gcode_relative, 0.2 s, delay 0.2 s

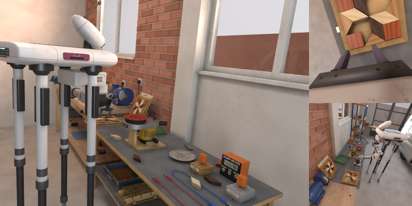R 650 459 96, 12 33 -94, 95 -31 1, 66. Base. Camera -590 -1231 646, 73 65 -19, 68 -73 9

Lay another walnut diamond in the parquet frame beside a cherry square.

G91 G1 X7.3 Y-56.0 Z21.3 A0.1 B0.2 C-5.5 S66.1
